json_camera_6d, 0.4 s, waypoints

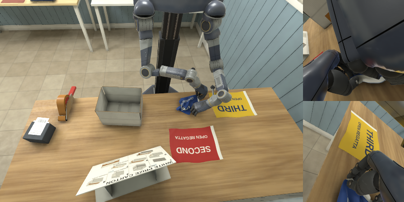R 359 -46 1107, -3 54 84, 99 11 -3, 0, tips 14 37 125, 21 51 126, 3 53 126, -12 47 122, -28 49 109. L 327 72 1074, -3 54 84, 100 -3 5, 2, tips 16 -43 121, 21 -59 123, 4 -61 124, -13 -60 121, -28 -62 110. Base. Camera 1745, 3 -54 -84
{"right": {"position": [0.359, -0.046, 1.107], "rotation": [0.114, -0.836, 0.536, 0.993, 0.114, -0.034], "gripper": 0.000, "thumb": [0.014, 0.037, 0.125], "index": [0.021, 0.051, 0.126], "middle": [0.003, 0.053, 0.126], "ring": [-0.012, 0.047, 0.122], "little": [-0.028, 0.049, 0.109]}, "left": {"position": [0.327, 0.072, 1.074], "rotation": [-0.050, -0.842, 0.537, 0.998, -0.026, 0.051], "gripper": 0.002, "thumb": [0.016, -0.043, 0.121], "index": [0.021, -0.059, 0.123], "middle": [0.004, -0.061, 0.124], "ring": [-0.013, -0.060, 0.121], "little": [-0.028, -0.062, 0.110]}, "base": [0.000, 0.000, 0.000]}

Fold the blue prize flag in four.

{"right": {"position": [0.358, -0.048, 1.104], "rotation": [0.097, -0.839, 0.536, 0.995, 0.100, -0.024], "gripper": 0.000, "thumb": [0.016, 0.054, 0.119], "index": [0.020, 0.041, 0.122], "middle": [0.004, 0.046, 0.123], "ring": [-0.012, 0.047, 0.122], "little": [-0.028, 0.049, 0.109]}, "left": {"position": [0.328, 0.069, 1.065], "rotation": [-0.050, -0.842, 0.537, 0.998, -0.026, 0.051], "gripper": 0.000, "thumb": [0.016, -0.046, 0.121], "index": [0.021, -0.055, 0.124], "middle": [0.004, -0.058, 0.124], "ring": [-0.013, -0.058, 0.121], "little": [-0.028, -0.060, 0.110]}, "base": [0.000, 0.000, 0.000]}
